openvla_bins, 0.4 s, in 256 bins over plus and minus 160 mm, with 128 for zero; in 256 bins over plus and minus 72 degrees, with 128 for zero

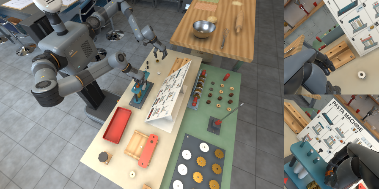R -20 -86 849, 5 53 84, 98 13 -14, 13, tips 17 31 124, 25 59 125, 6 61 125, -14 43 56. L 143 -309 1043, 5 53 85, -95 -24 20, 37, tips 17 -20 124, 26 -74 124, 6 -74 124, -13 -41 67. Base. Camera 857, -5 -53 -85

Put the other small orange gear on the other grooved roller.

127 131 133 128 128 128 48 128 121 129 128 132 129 128 133 129 128 128 128 128 128 128 128 128 128 100 128 128 128 128 128 128 128 128 128 128 128 128 128 128 128
